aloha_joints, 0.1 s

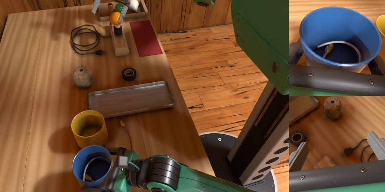R joints -18 46 37 109 92 -78 119, 463 -514 193, 57 53 -63, 76 -64 14, 110. L joints 8 18 -26 107 -159 39 -1, 622 87 87, 79 -48 -39, -52 -86 0, 106. Torso joints 756. Camera 561 398 737, -17 -62 -76, -96 28 -1
[0.139, 0.313, -0.454, 1.869, -2.768, 0.675, -0.017, 0.96, -0.319, 0.802, 0.640, 1.894, 1.598, -1.359, 2.085, 1.00, 0.756]

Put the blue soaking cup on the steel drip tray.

[0.147, 0.313, -0.447, 1.927, -2.762, 0.758, 0.003, 0.70, -0.319, 0.802, 0.640, 1.894, 1.597, -1.359, 2.085, 1.00, 0.756]
